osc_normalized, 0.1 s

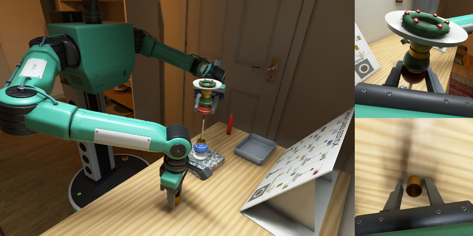R 687 -310 26, -1 0 -100, 16 -99 0, 46. L 674 -100 240, 24 -92 -30, -97 -26 0, 45. Base. Camera 910 -691 541, -44 76 -48, 86 51 2

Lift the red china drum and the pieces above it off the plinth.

[-0.002, 0.000, 0.017, 0.000, 0.000, 0.000, 0.16, -0.001, 0.004, 0.013, 0.000, 0.000, 0.000, 0.36, 0.000, 0.000, 0.000]
